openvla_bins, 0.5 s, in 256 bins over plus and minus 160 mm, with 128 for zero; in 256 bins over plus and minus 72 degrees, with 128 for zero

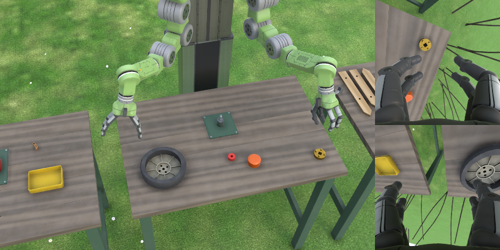R -267 29 1757, -18 84 51, 97 7 22, 126, tips 18 -74 147, 18 74 147, -18 74 147, -18 -74 147. L 578 -7 1798, 18 84 50, 47 38 -80, 59, tips 18 38 146, 18 -37 147, -18 -37 147, -18 37 147. Base. Camera 1593, 0 -63 -77

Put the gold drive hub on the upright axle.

61 131 148 139 71 103 255 128 128 128 128 128 128 128 128 128 128 128 128 133 146 139 139 184 160 120 128 128 128 128 128 128 128 128 128 128 128 128 128 128 128
